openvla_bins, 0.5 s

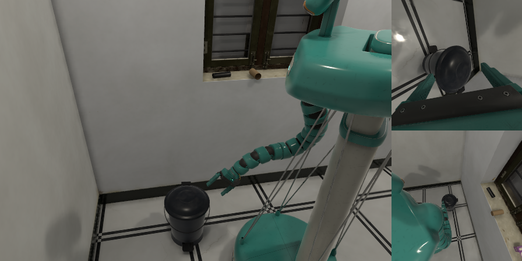R 110 316 1416, -70 67 24, -68 -54 -49, 110. Camera 1457, 1 -86 -52

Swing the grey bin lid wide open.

125 167 156 125 128 160 188
